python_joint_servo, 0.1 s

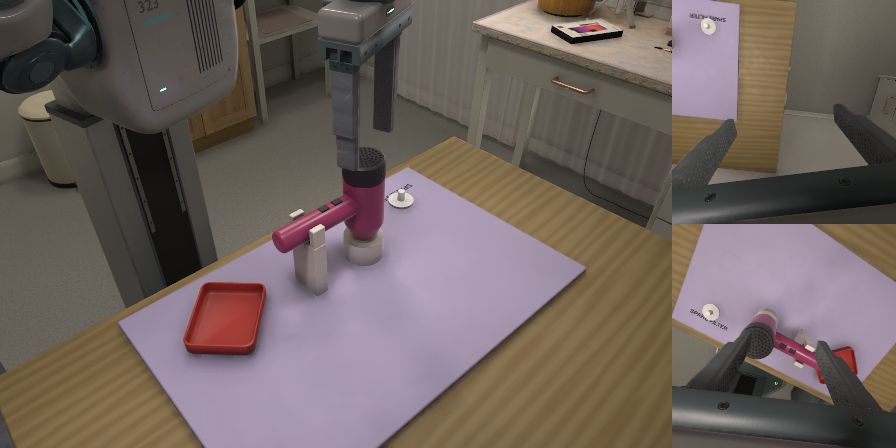R joints 147 12 -142 105 -34 59 42, 541 -98 235, 0 0 -100, 11 -99 0, 84. L joints 128 28 -116 63 -58 99 -150, 692 277 348, 0 0 -100, 0 100 0, 128. Torso joints 634. Camera 842 -577 568, -46 63 -63, 82 57 -3
right.servo_j([2.561, 0.218, -2.473, 1.834, -0.599, 1.023, 0.737])
right.gripper.move(0.084)
left.servo_j([2.230, 0.494, -2.026, 1.105, -1.015, 1.735, -2.618])
left.gripper.move(0.128)
torso.move(0.634)

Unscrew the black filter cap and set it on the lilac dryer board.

right.servo_j([2.633, 0.080, -2.572, 1.876, -0.419, 0.904, 1.224])
